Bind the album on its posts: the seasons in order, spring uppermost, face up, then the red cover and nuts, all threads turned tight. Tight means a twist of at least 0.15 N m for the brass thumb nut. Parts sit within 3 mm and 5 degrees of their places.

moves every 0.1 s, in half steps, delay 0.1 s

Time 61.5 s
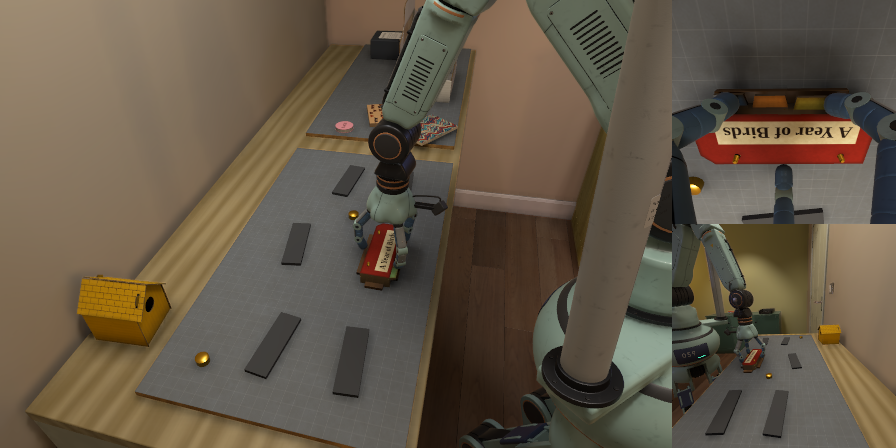C539 R525660426498600500427498432087t500448646i542522646m452527647e560520408

Ri509508501m502499500
hold
Ri509509500
Ri509510500
Ri510510500
R501498498t500509501i495500501m507496500
R500484500t500512500i490496500m510494499
R494470508t500512500i489496500m510494500
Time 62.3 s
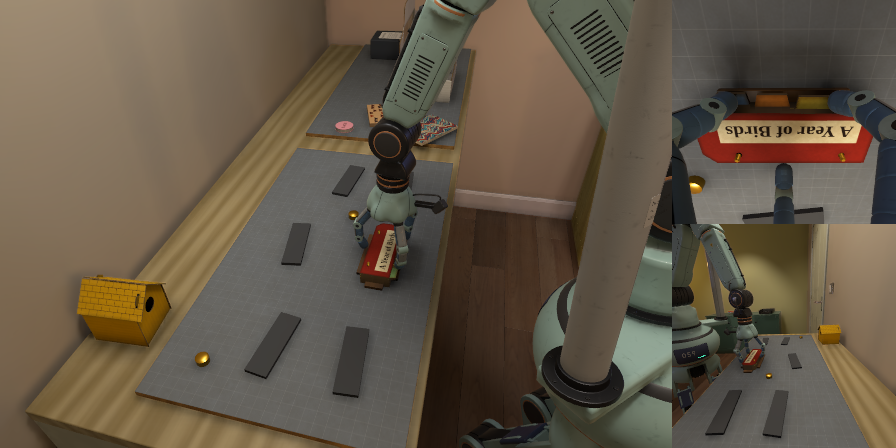C539 R525658426498600500427498431078t500454647i541523647m459524647e561519407

R487462527500498500500t500512500i489494500m510494500
R480462544501488498500t500512500i489494500m510494500
R474474556501468498500t500512500i489494500m511494500
R472488562500452500500t500505500i495497500m509495500
R471498564502442501500t500504500i496498500m504498500
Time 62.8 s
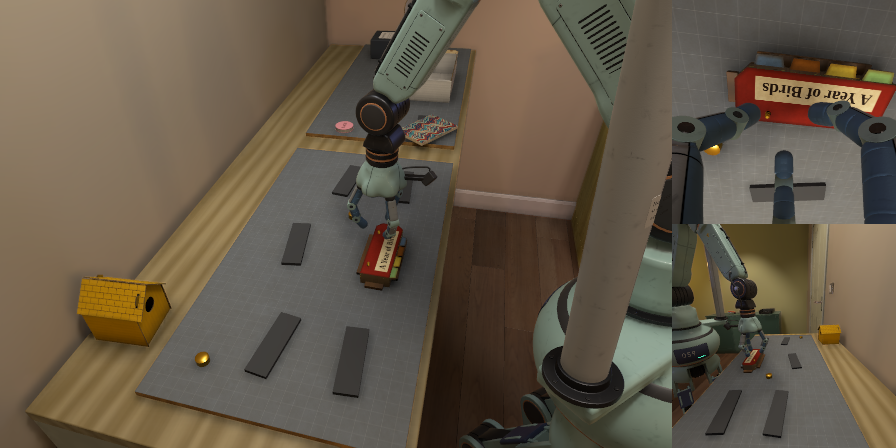C539 R520650436499600500440499420045t500470647i526515647m472516647e564517408

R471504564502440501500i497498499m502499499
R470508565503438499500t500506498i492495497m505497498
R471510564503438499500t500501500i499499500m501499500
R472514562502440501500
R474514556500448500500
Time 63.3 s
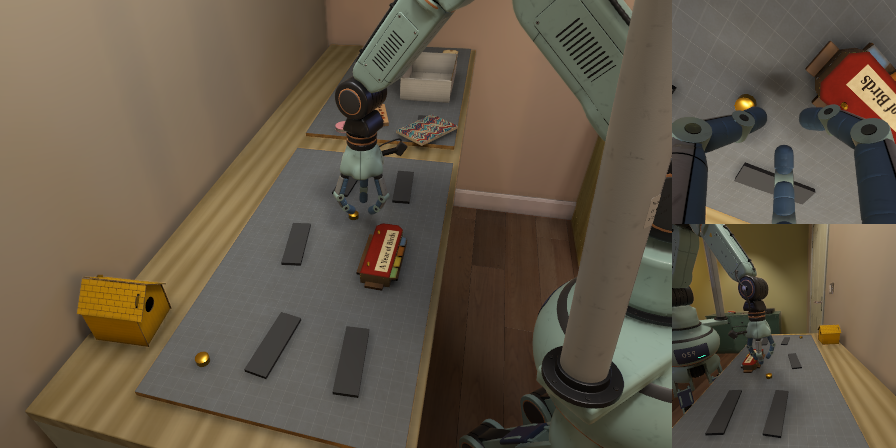C539 R511652455499600500498500400036t500474646i522512646m477513646e559527418

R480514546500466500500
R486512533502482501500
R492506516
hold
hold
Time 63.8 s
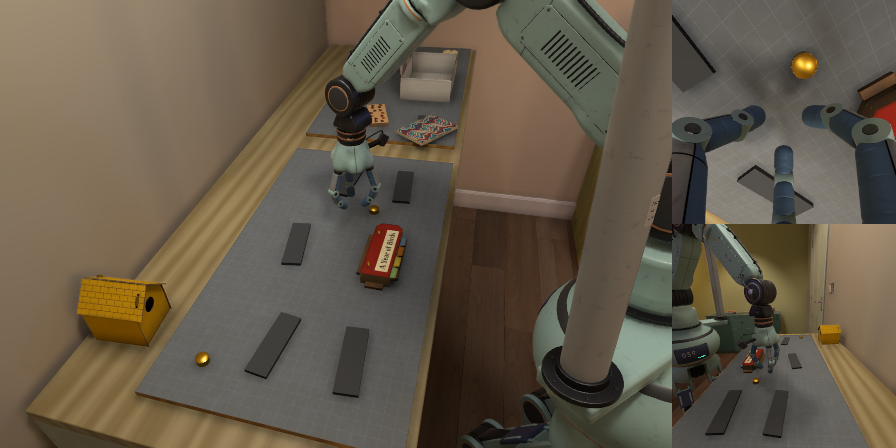C539 R508654463499600500515500401037t500473647i523513647m477513646e556533422

hold
hold
R513504504
R531506509
R548510515
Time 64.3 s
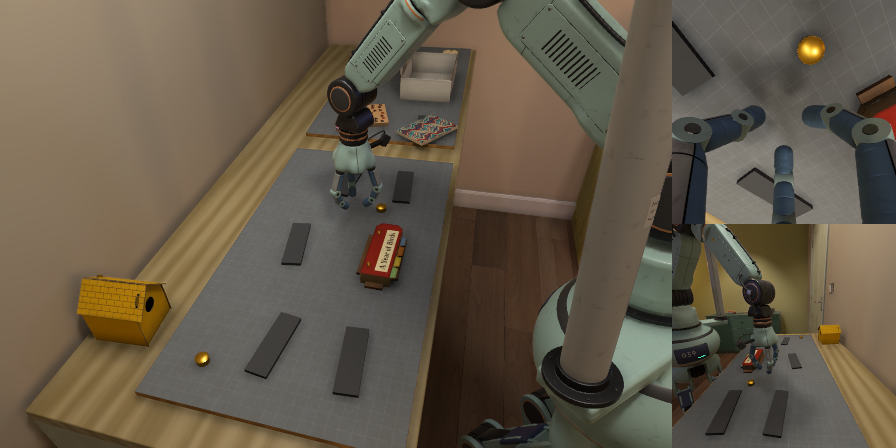C539 R511655464499600501515501401037t500473647i523513647m477513646e558532422

R556514519
R545524513
R531534509
R515534505
R504526502
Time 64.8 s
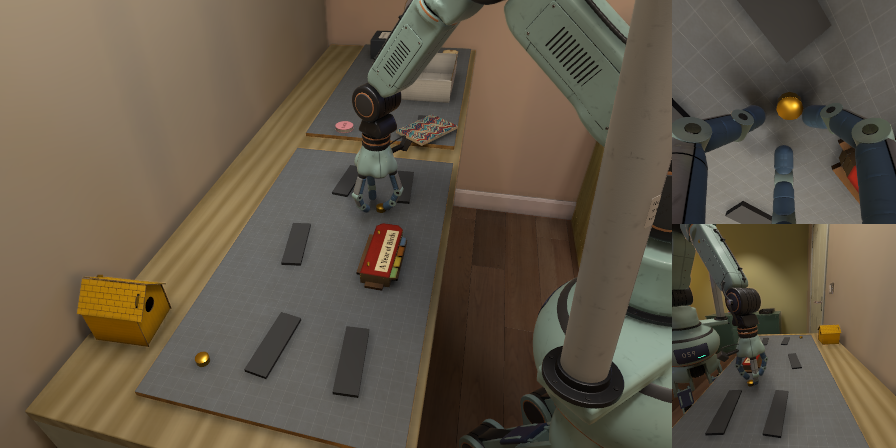C539 R521662467499600500514500401037t500473647i523513647m477513646e561534426

R500514500
hold
hold
R500482500
R500464500
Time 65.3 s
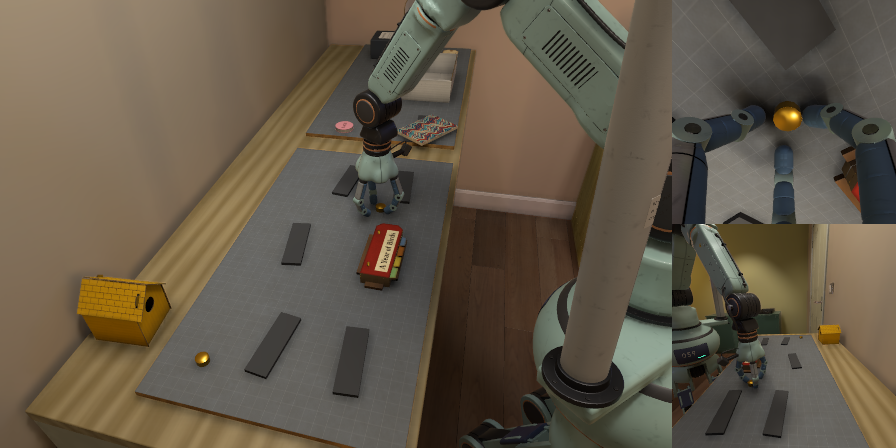C539 R521662467499600501514501401037t500473647i523513647m477513646e561534427

R500456500
R500462500
R498476499
hold
hold
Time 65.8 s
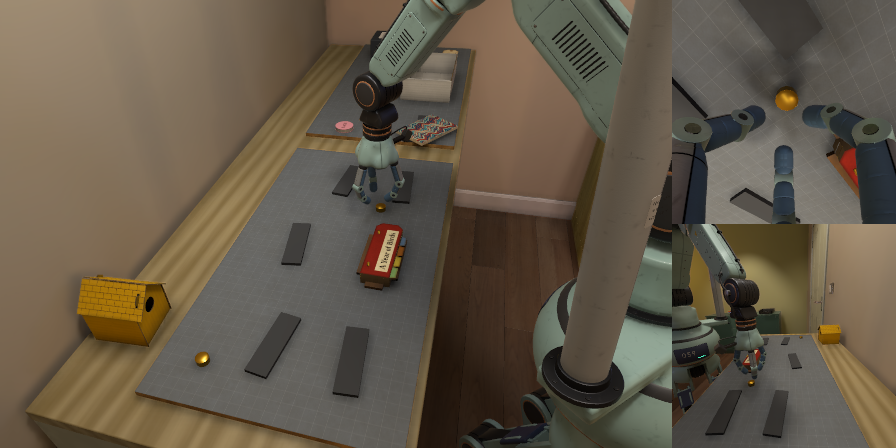C539 R521655467499600501514501401037t500473647i523513647m477513646e563529424

hold
R508510506
R515520510
R514530507
R512538504
R505534503
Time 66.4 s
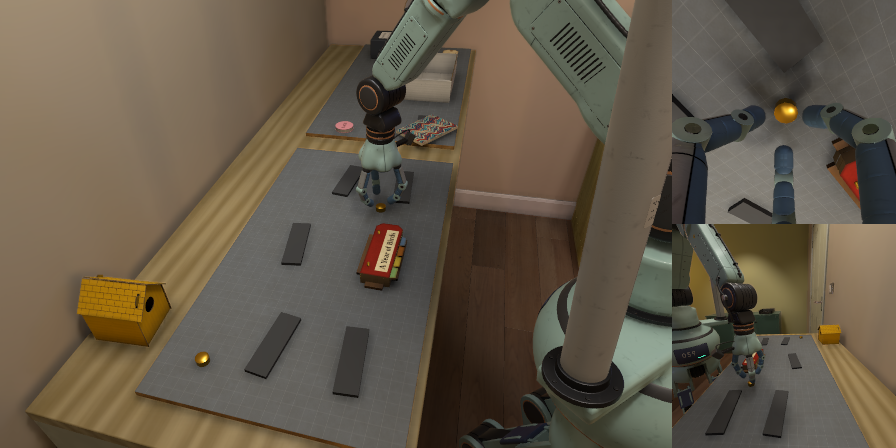C539 R524660468499600500514501401037t500473647i523513647m477513646e562532427

R502524501
R500512500
hold
hold
Rt500505500i496498500m504498500
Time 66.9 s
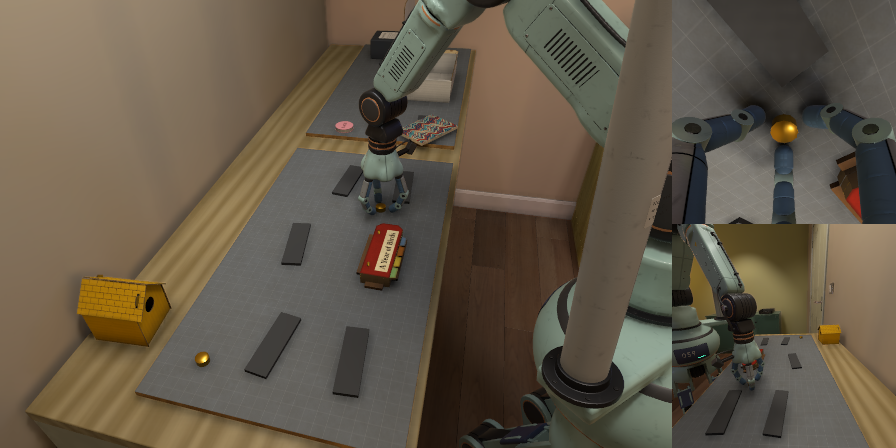C539 R524664468499600501514501401037t500473647i523513647m477513646e562534428

hold
Rt500505500i496498500m504498500
Rt500505500i495497500m504498500
Rt500505500i495497500m504498500
Rt500505500i494497499m504498500
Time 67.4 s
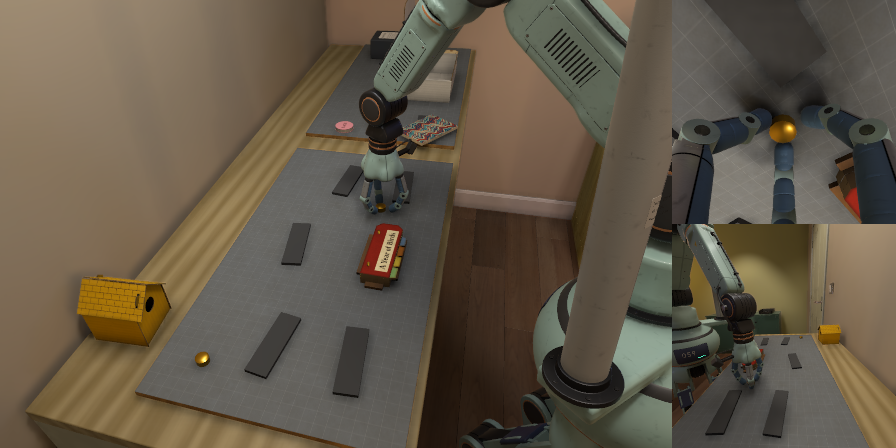C539 R525664468500600500514500401027t500481647i521512648m482511647e562534428

Rt500505500i493497499m504497500
Rt500500499i493497499m500499500
Rt500499500i494497500m499500500
Rt500503499i497498499m503498499
Rt500508498i493496497m508495497
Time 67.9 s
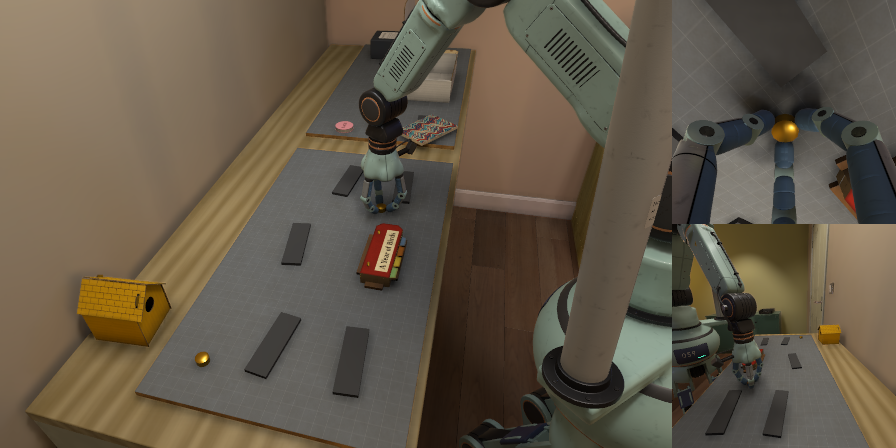C539 R525664468499600500514501401022t500482647i517510648m483510647e562534428

Rt500511496i489494494m512493494
R497496501i488493493m512493494
R497486501
R500476500
R500470500i490494495
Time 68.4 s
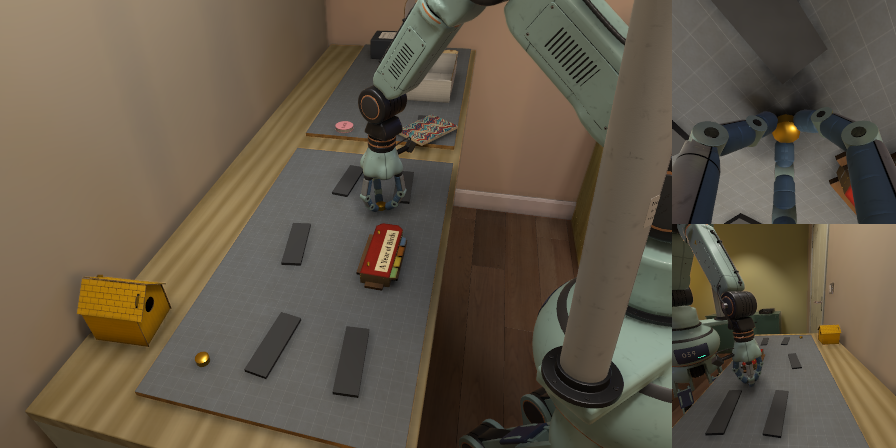C539 R524661468499600501514501401018t500485647i516509646m485509646e562532427

R500474500
hold
hold
hold
R500484496500498500500
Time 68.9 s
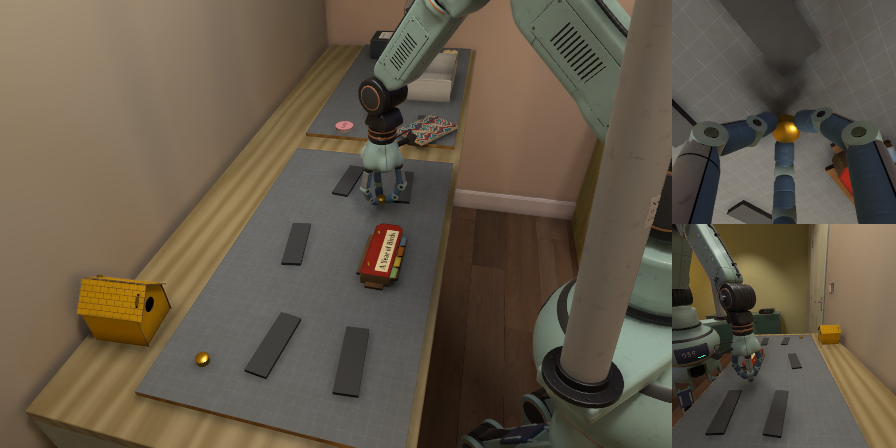C539 R524658468499600501514501401018t500485647i516509646m485509646e563531426

R498466486500494500500
R495454469500478500500
R494450450500458500500
R493462429500444500500
R490476417498438499500
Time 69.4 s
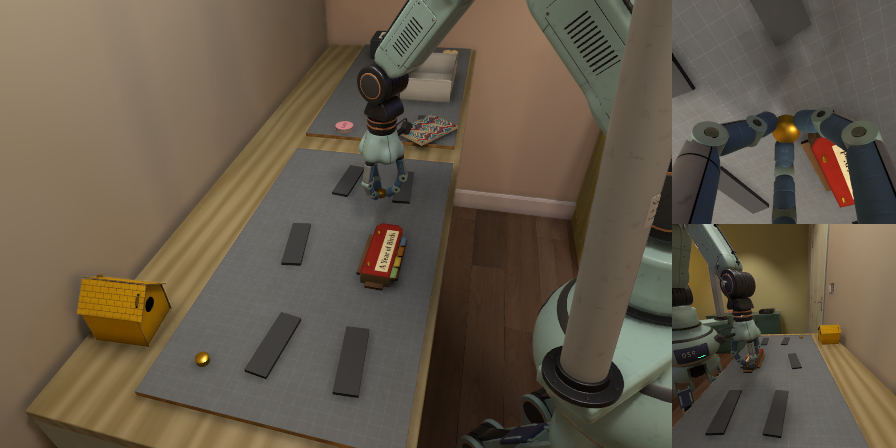C539 R523648460499600501536501407018t500485647i516509646m485509646e566523420

R488492416499442497500
R490502426500452500500i489495495
R493510443500470500500
R495512464
R497508483
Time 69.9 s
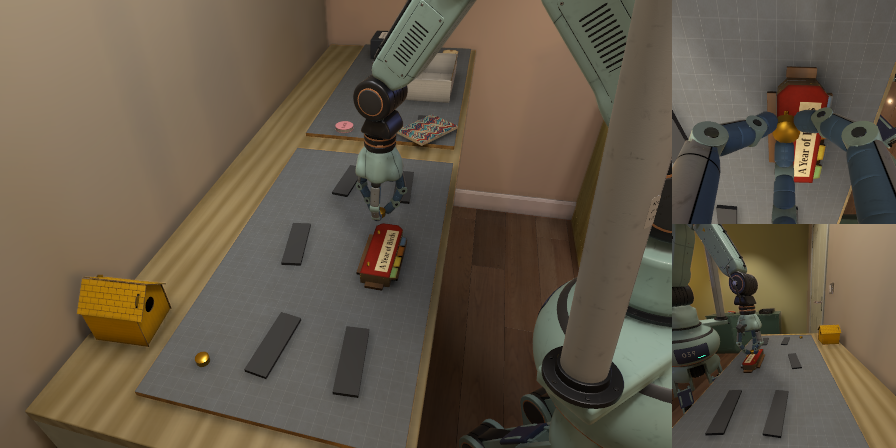C539 R521647440500600501571501430018t500485647i516509646m485509646e565517410

R500502496497500501500
hold
Rt500509495m512495494
R500502500
R500508500i490495496
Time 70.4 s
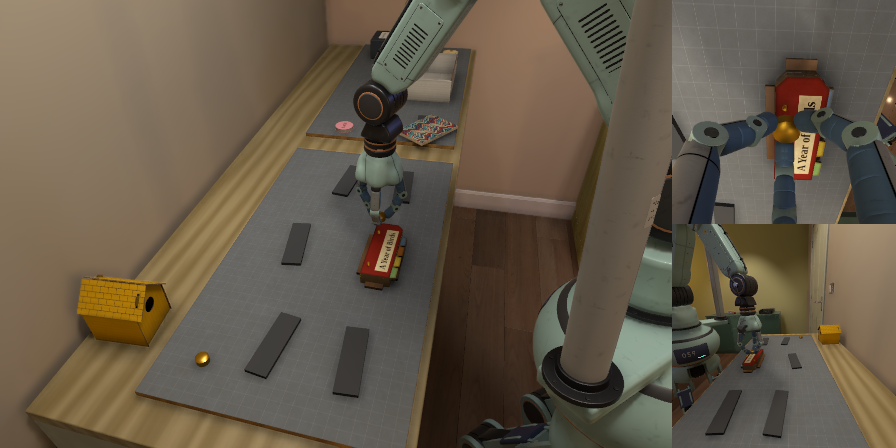C539 R521648439499600500571501430018t500486646i516510646m485510646e565517409

R498516499
R498522499
R500526500t501507497i488494494m511493494
R500524500
R500518500
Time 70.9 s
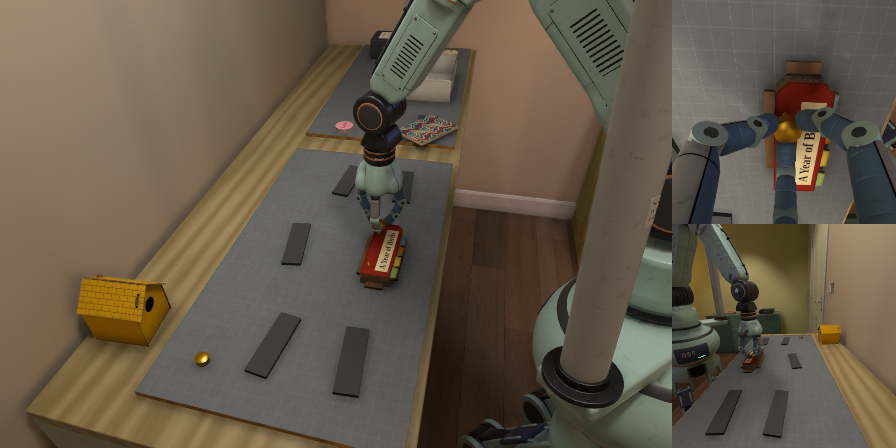C539 R520654439499600500571500430018t500486646i516510647m486510646e562521411

hold
R500502500
R500500500
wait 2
R500502500
R498504499
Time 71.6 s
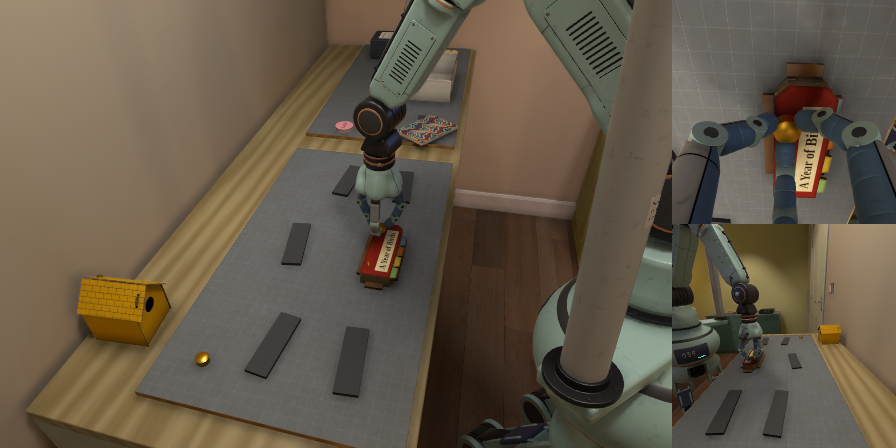C539 R520655439499600500571500430018t500486646i516510647m485510646e561521412

R498506499
R500506500
R501508498t501508497i489496495m511494495
R501508498
hold
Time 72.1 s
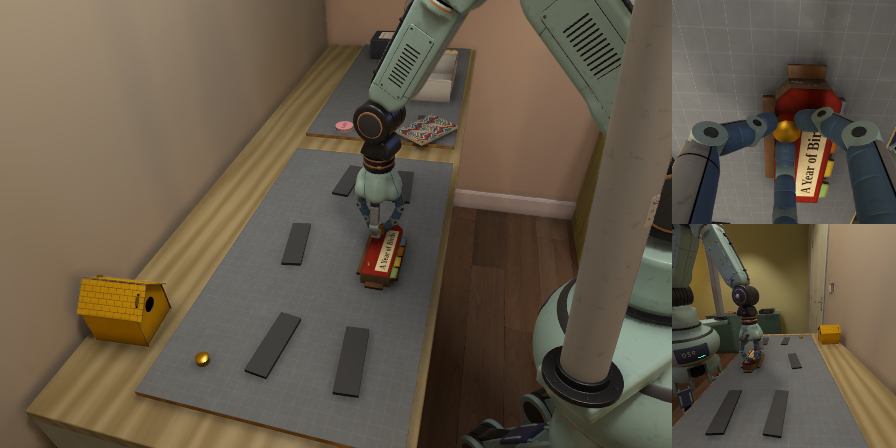C539 R520657439499600500571501430018t500485646i516509646m486510646e560522412

hold
R501504498501546498500t501513493i482492491m516492492
R504504497500590500500t501516491i479491488m519490489
R504502497500608500500t501516491i478491488
R504502496498608499500t501516491
R503502495498608499500t501516491
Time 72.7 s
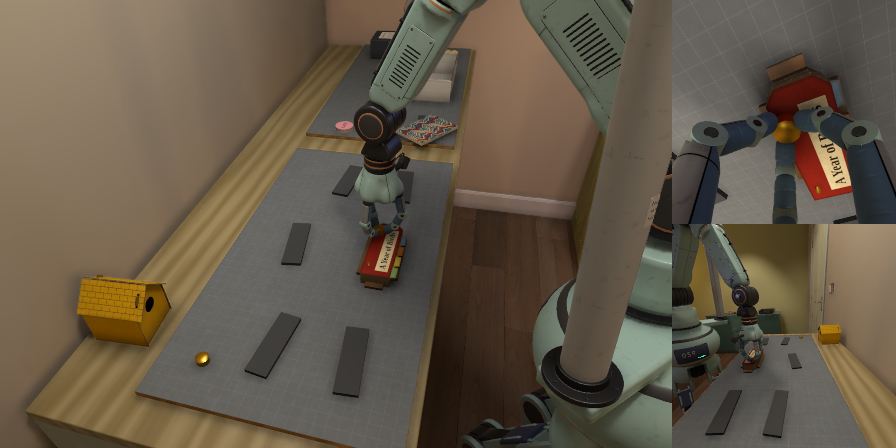C539 R520657439499600501516501401017t500486646i516509646m487509646e560522412

R503502495498610499500t501516491
R503502495498610499500t501517491i479492489
R504502493500610500500t501517491
R503502495500610500500t501517491
R501502494498610499500t501517491
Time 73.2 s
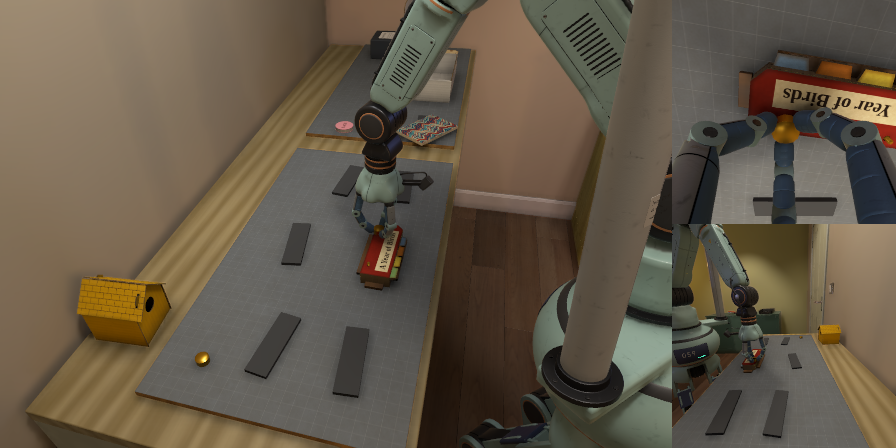C539 R521657439499600501425500434017t500485646i515509646m485508646e560522412

R501502494498610499500t501517491i481491489
R500502496498610499500t501516491i481490489m521492489
R498502495500608500500t501516492
R497502496500608500500t501516492
R497502496499610502500t501516492
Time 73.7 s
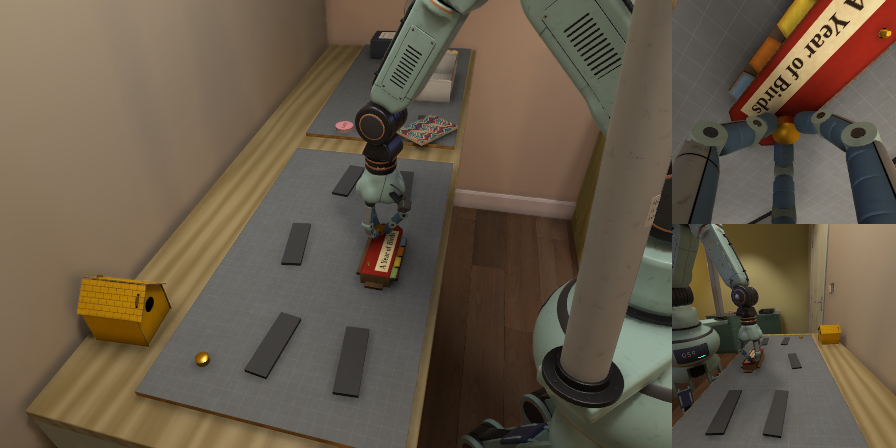C539 R521657439500600501404499529017t500486646i514510646m485509646e560522412

R499502497499610502500t501516492i482490490
R498502499498608499500t501515492
R498502499498608499500t501515492
R498502499500610500500t501515492
R498502499499608502500t501515492
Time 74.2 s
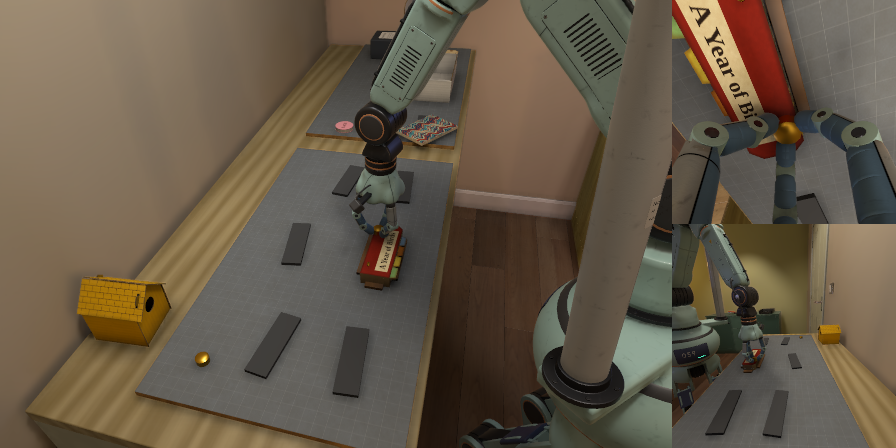C539 R521657438500600500475500597017t500487646i516510646m486510646e560522412

R499502502499610502500t502515492
R499502502500610500500t502515492i480491489
R500502500500610500500t502515492m518489489
R500502500500610500500t502515492i479492489
R502502501498608499500t502515492
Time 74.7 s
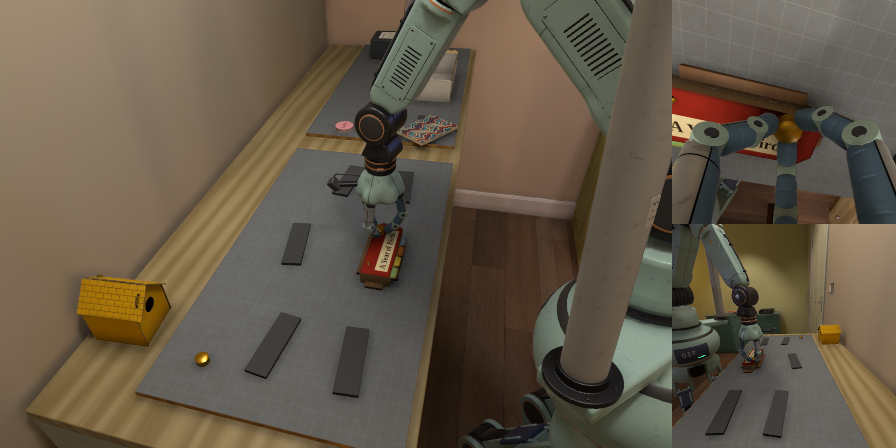C539 R521657438499600501569500573017t500486646i517509647m488510646e560522412

R502502501498610499500t502515492m517489490
R504502500500608500500t502515492
R504502500500606500500t501512494i483494492m513492493
R504502500498586499500t500504498i494498498m505498498
R505502498498564499500t500499500i501501500m499501500
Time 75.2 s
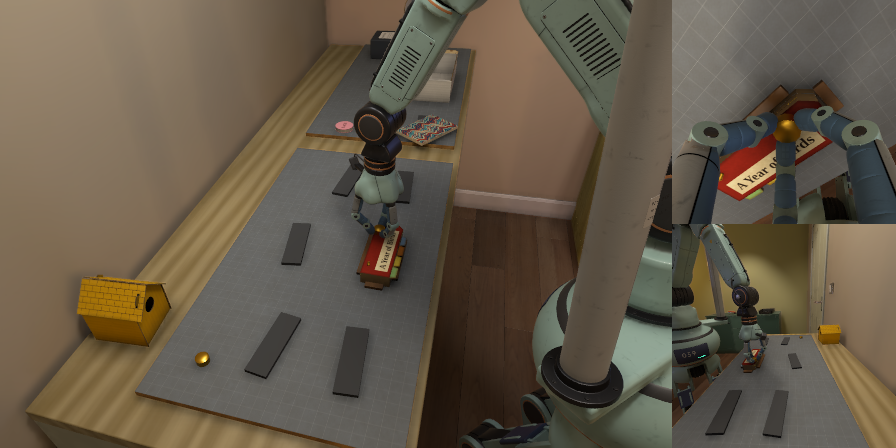C539 R520657439499600501598501483017t500485646i517509646m487509646e560522412

R504502497500534500500t500498500i503502500m498502500
R504502497500512500500t500497499i504504500m496503500
R503502499t500494499i505505500m493503500
Rt500493499i504504500m495502500
R500502500500494500500t500494500m496500501
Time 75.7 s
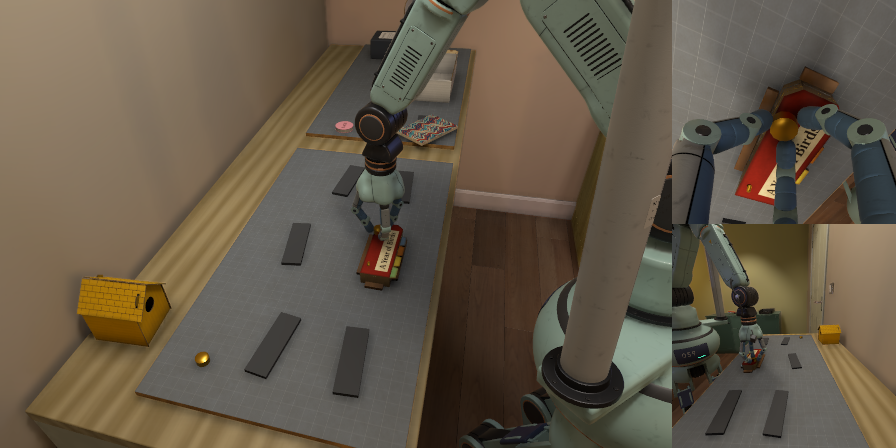C539 R521657438499600500592501462029t500478646i521511646m482512646e560522412

R499500502500456500500t500498501
R501500503500414500500t500501501i502502501
R501500503500396500500i500500501
R501500503500392500500i498499500
R499500502500392500500i498498500
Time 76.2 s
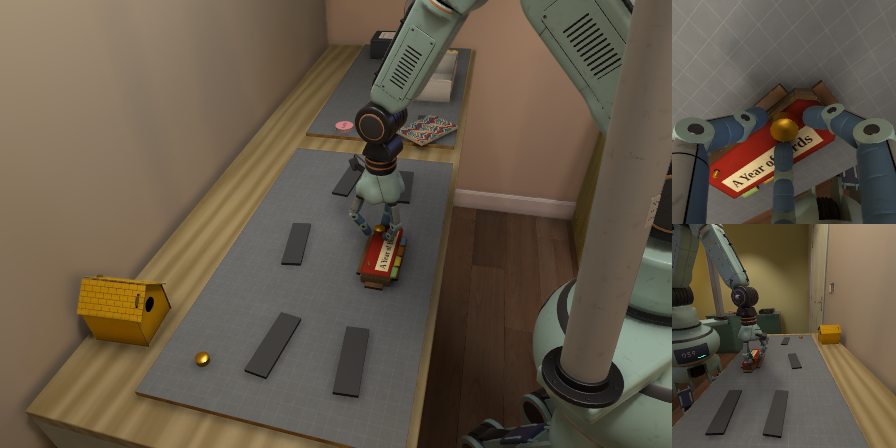C539 R521657439499600500597501524034t500476647i522514647m479512647e560522413

R500500500500392500500i498498500
R500500500502392501500i499499500
R500500500502390501500
R500500500500392500500
R500500500500392500500
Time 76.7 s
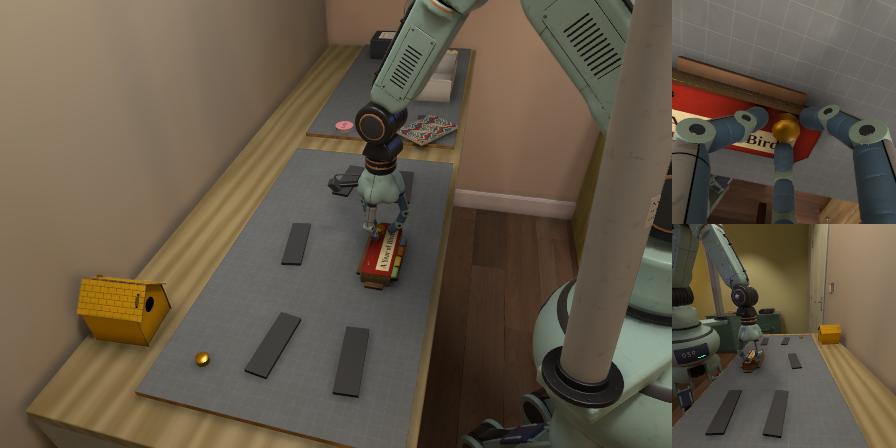C539 R521657439499600501529500596032t500476647i520512647m479512647e560522412

R499500502500392500500
R500500500500394500500
R500500500500392500500
R500500500500390500500
R500500500500390500500
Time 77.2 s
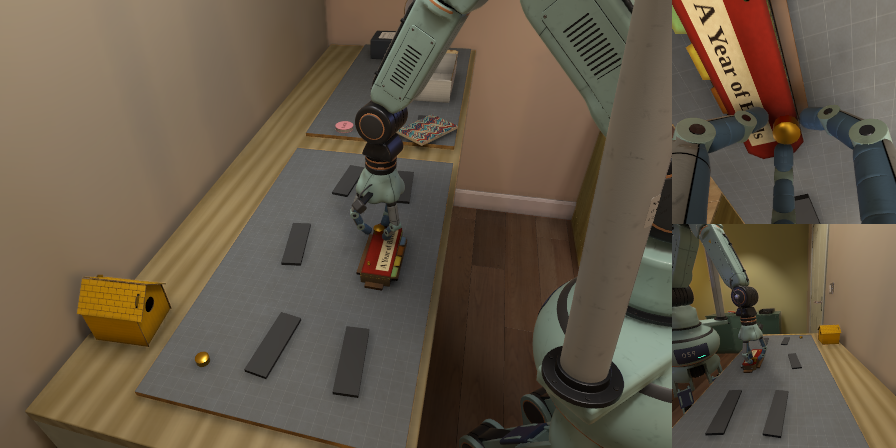C539 R521657439499600500435499576032t500476647i520512647m479512647e560522413

R500500500500390500500
R500500500502392501500
R500500500502392501500
R500500500501394498500
R500500500501392498500
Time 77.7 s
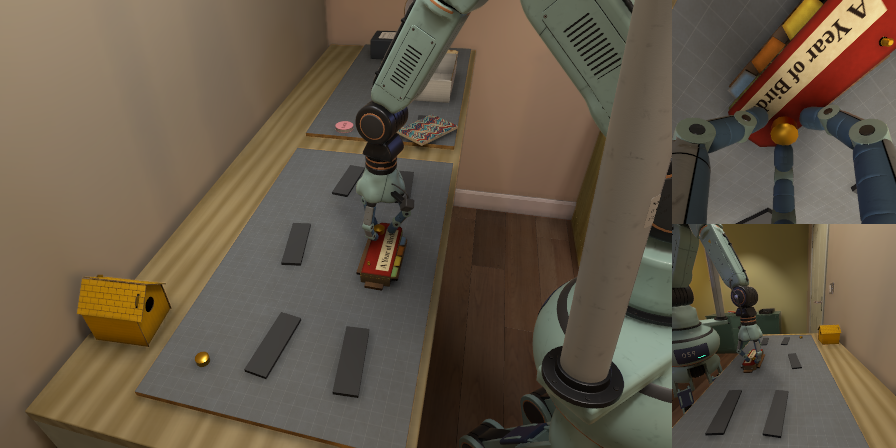C539 R521657439499600500401499483032t500476647i520512647m479512647e560522412

R500500500500392500500
R500500500500390500500
R500500500500390500500
R500500500500390500500
R500500500502390501500
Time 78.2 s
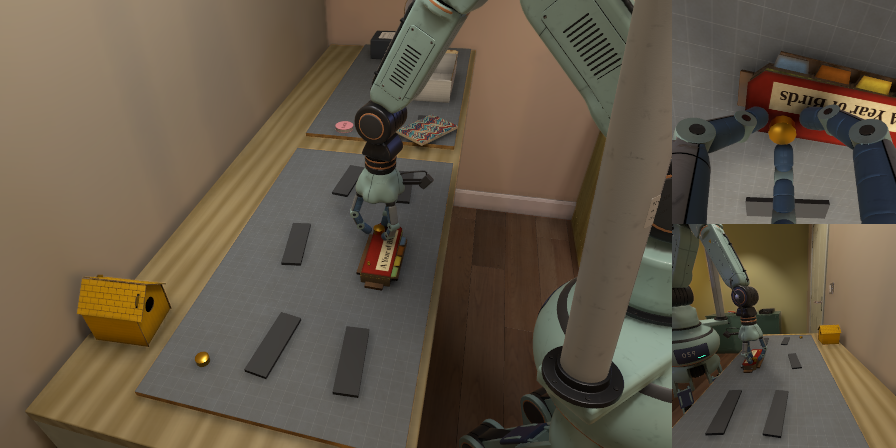C539 R521657439499600500463500407032t500476647i520512647m479512647e560522413

R500500500502392501500
R500500500500394500500
R500500500500396500500t500505500i496497500m505498500
R500500500500412500500
R500500500500440500500t500505500i496497500m505497500
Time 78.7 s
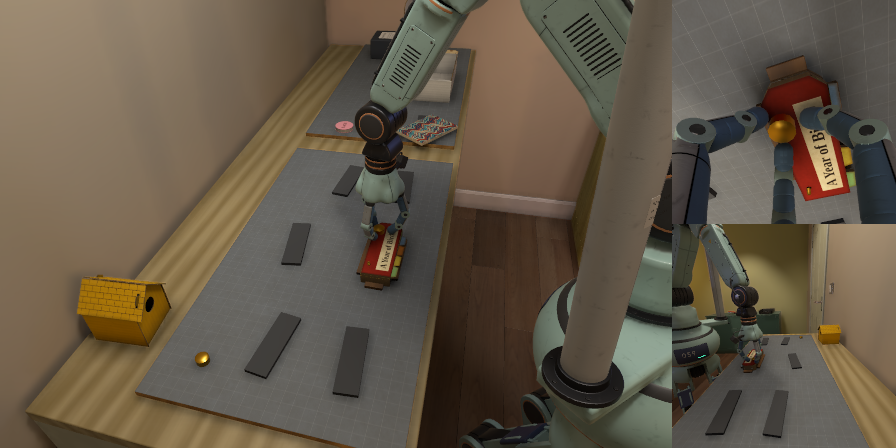C539 R521657439499600500557500418028t500478647i519511647m481511647e560522413

R500500500500468500500t500505500i496497500m505497500
R500500500500490500500t500501500i496498500m505497500
Ri495498500m505497500
Rt500507497i493496496m507496496
R500502500500508500500t500514494i486492492m514492491
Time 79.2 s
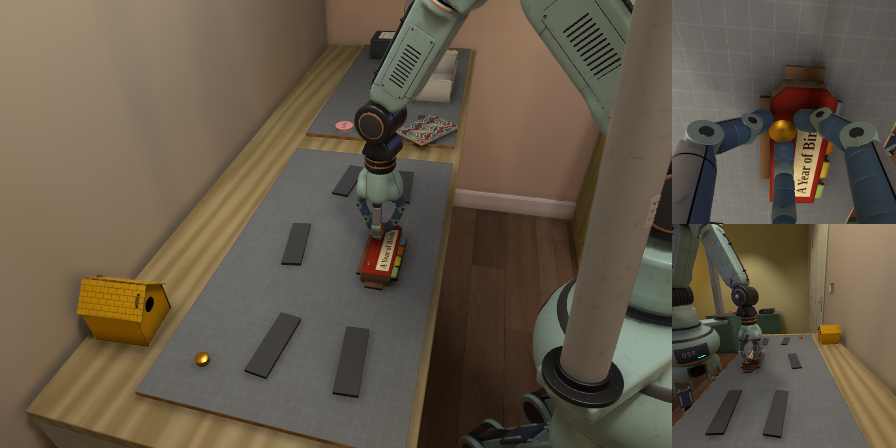C539 R521657439499600500573500432020t500480647i515509648m486508648e560522413

R500502500500546500500t500519491i481488487m520489486
R500502500500586500500
R502502501500604500500m518487488
R502502501500608500500i481489488m516487488
R503502499500608500500m516486489
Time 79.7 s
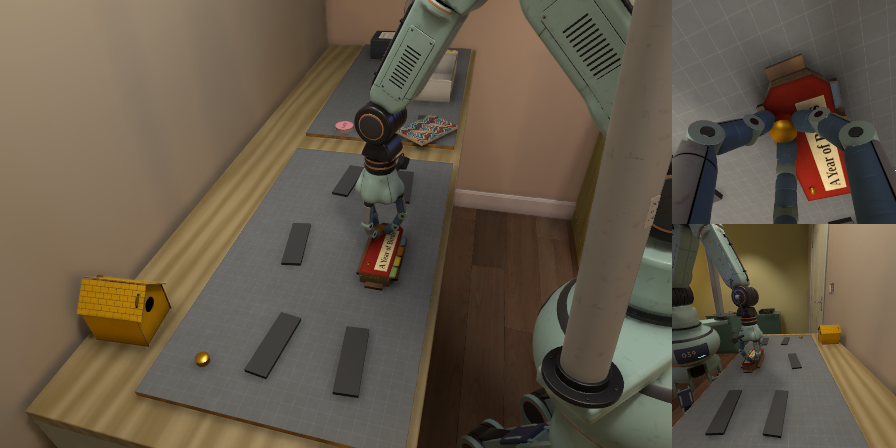C539 R521657439499600501518501402016t500483646i514508646m488509646e560522413

R503502499498608499500
R503502499498608499500
R503502499498608499500
R503502499498608499500t500516492m517485488
R503502499498610499500
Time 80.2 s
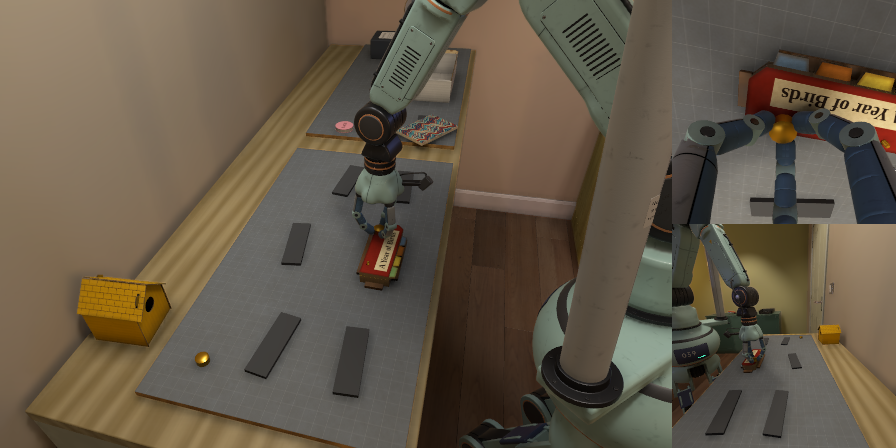C539 R521657439499600501427500432017t500483646i514508646m487509646e560522413

R503502499500610500500
R504502497499612502500
R504502497497610501500
R504502497498610499500
R504502497500608500500
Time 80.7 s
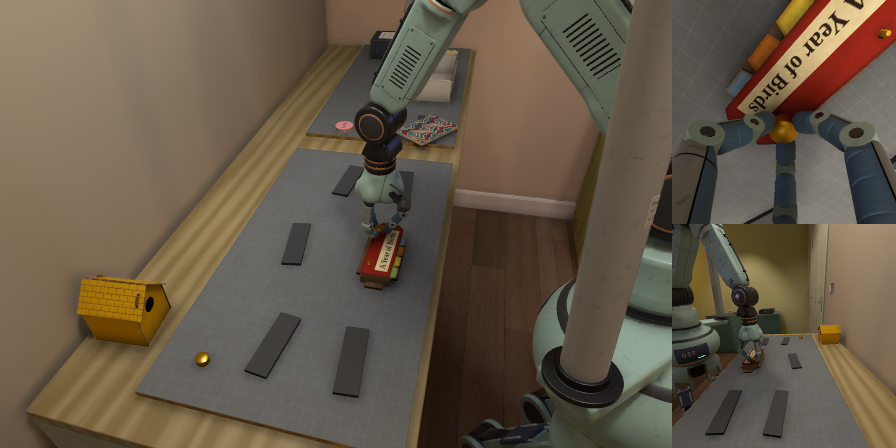C539 R521657439499600500404499529016t500483646i514508646m488509646e560522413

R504502497500608500500m516484488
R504502497497610501500
R501502498497610501500
R501502498500610500500
R501502498500610500500
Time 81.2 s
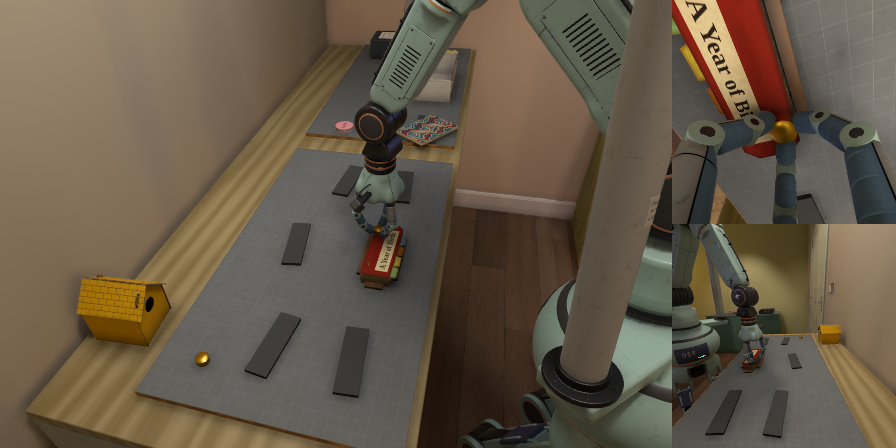C539 R521657439499600500475500597016t500483646i514508646m488509646e560522413

R501502498500608500500m515483488
R501502498500610500500
R501502498500608500500
R501502498500608500500
R500502500500608500500
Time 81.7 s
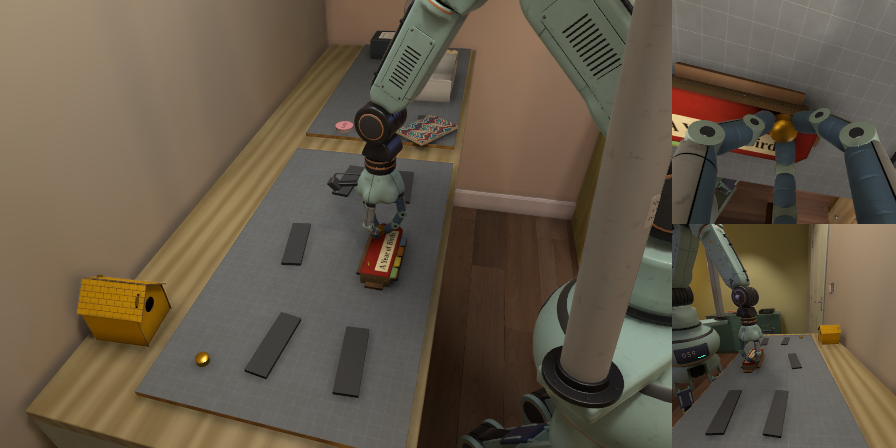C539 R521657439500600500569500572016t500483646i514508646m487509646e560522413

R500502500500608500500
R500502500500608500500
R500502500500606500500t500512495i486491492m513489492
R500502500500586500500t500505498i495497498m504496498
R500502500500564500500t500500499i501501500m499501500
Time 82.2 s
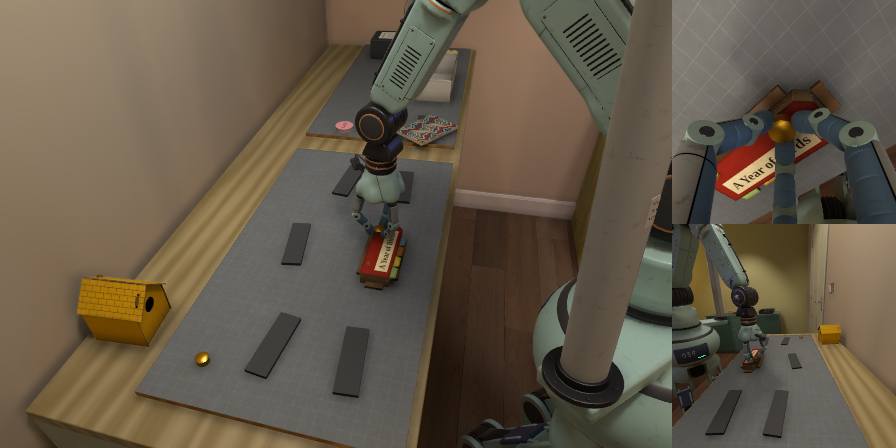C539 R521657439499600500599501483017t500482647i514507646m488508646e560522413

R499502502500536500500t500498499i503503500m497501500
Rt500496499i504504500m495502500
R500502500t500495500i505505501m492503501
Ri506505501m491503501
R500500500500492500500t500498500i506504501m491503501
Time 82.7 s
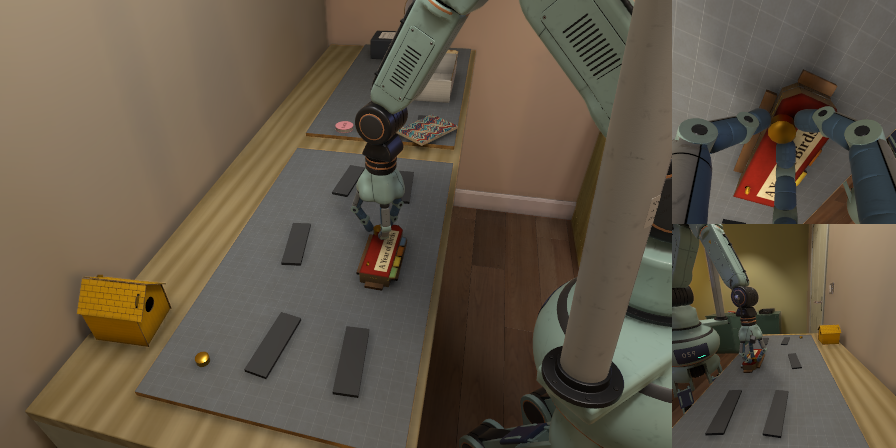C539 R521657439499600500592501461027t500477646i518510646m483511646e560522413

R500500500500454500500i505504501m493502501
R497500501502414501500i504503501
R497500501502394501500i503501501
R497500501500390500500
R499502502500392500500i501499501m500501501
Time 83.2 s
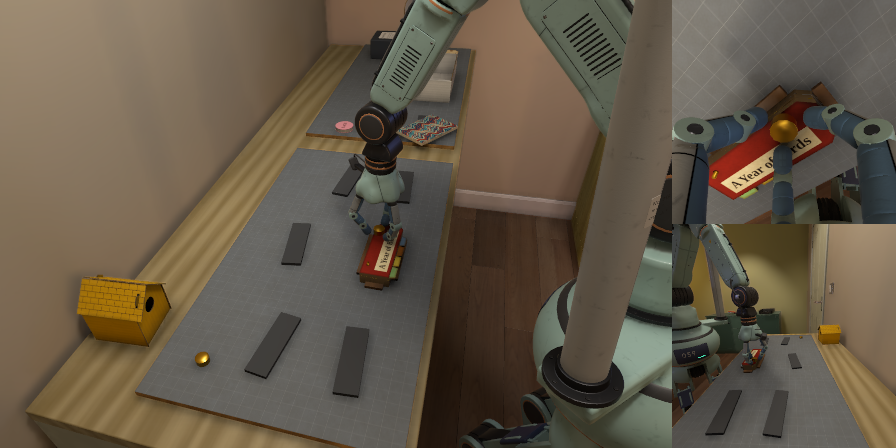C539 R521657439499600500597501524037t500476646i523514647m476513647e560522413

R500502500500392500500i500499501m502500501
R500502500500392500500m503500500
R500502500500390500500i499498500m503500500
R500502500500392500500i498498499m503500500
R500502500500392500500m503501500
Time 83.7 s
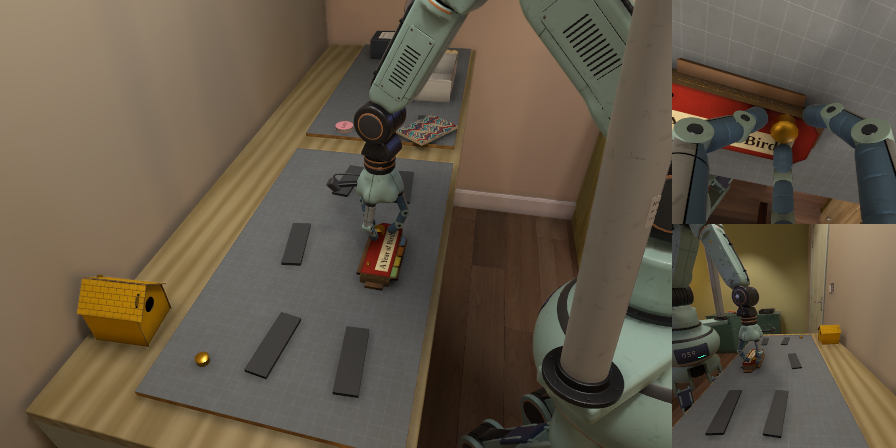C539 R521657439500600500540500592035t500476646i523513648m477511647e560522413

R500502500500390500500m502501500
R500500500500390500500i499500500
R500500500500392500500
R500500500500390500500
R500500500500390500500m499500500
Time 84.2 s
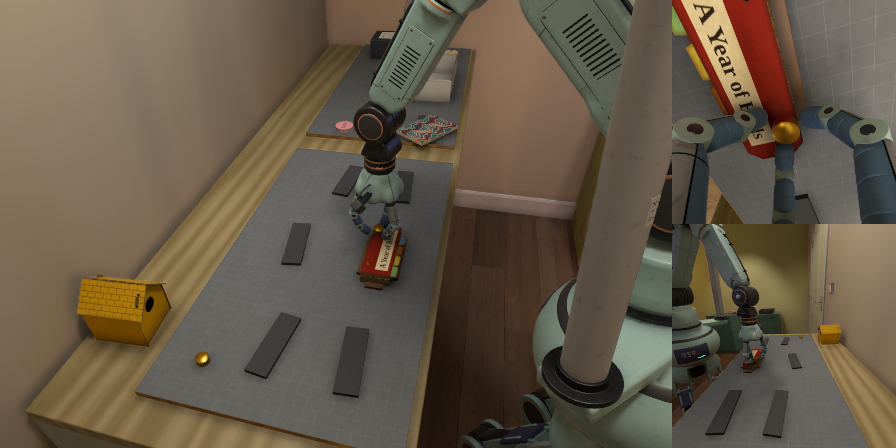C539 R521657439500600500434500575032t500476646i521512647m480512646e560522413

R500500500500394500500
R500500500500394500500
R500502500500392500500
R503502499500392500500
R505502498500394500500i503492500
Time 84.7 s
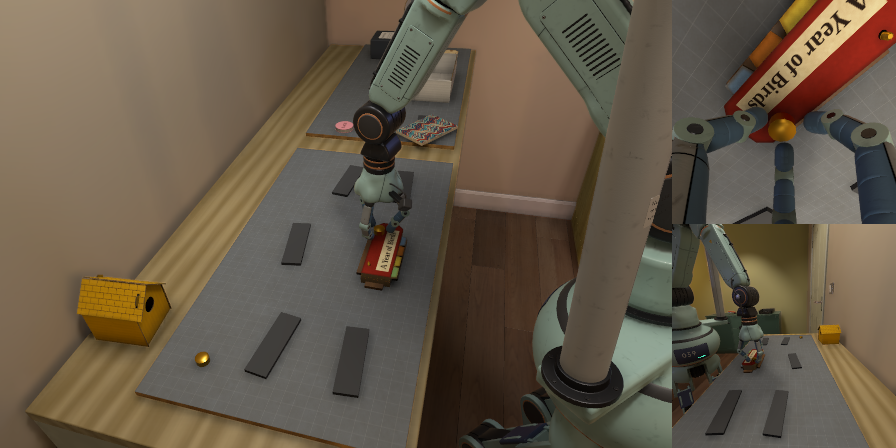C539 R520657439499600501401499483033t500476646i517519646m480512646e560522413

R506502496501392498500i506489500
R505502498501390498500
R500500500500392500500i503497500
R499500502500390500500i502499501
R500500500500394500500i501501501
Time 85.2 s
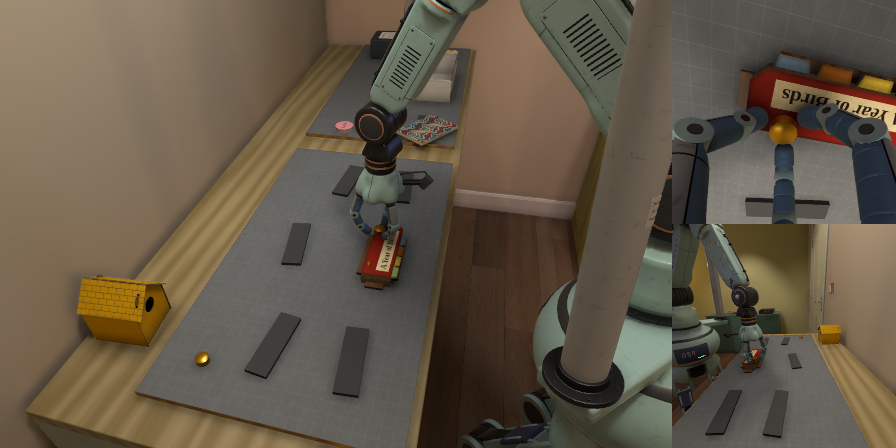C539 R521657439499600500463500407031t500476646i521509646m480512646e560522413

R500500500500392500500i500502500
R500500500502392501500i500503500
R500502500502396501500t500504500i495499500m504498500
R500500500500414500500i496499500
R500500500500440500500i497498500m504498500
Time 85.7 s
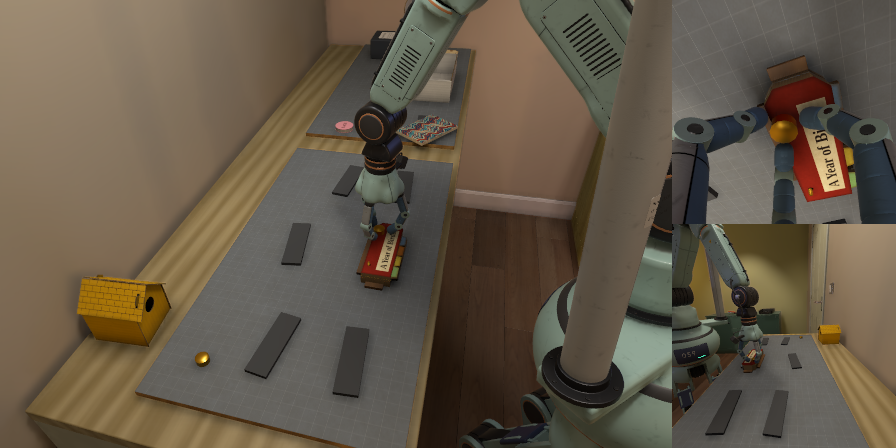C539 R521657439499600500557501418028t500478646i519511646m481511646e560522413

R500502500500468500500t500504500i496497500m504497500
Rm504498500
R500500500500498500500t500504500i496498500m504498500
Rt500501500i499499500m501500500
Rt500506498i492495496m508495496
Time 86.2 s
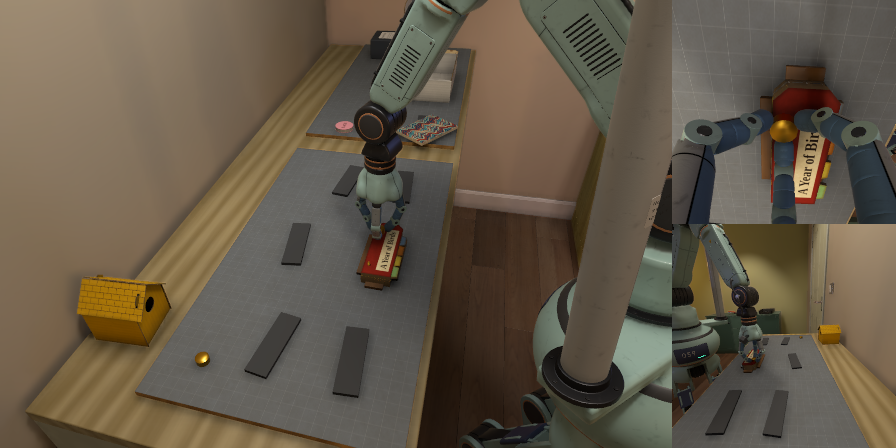C539 R521657439499600500573500432021t500481647i516510647m485509647e560522413

R500502500500508500500t500512494i485491491m515491491
R500502500500546500500t500516491i480488487m520488487
R500502500500586500500t500515492m519489488
R500502500500604500500
R500502500500608500500i480492489m517488489
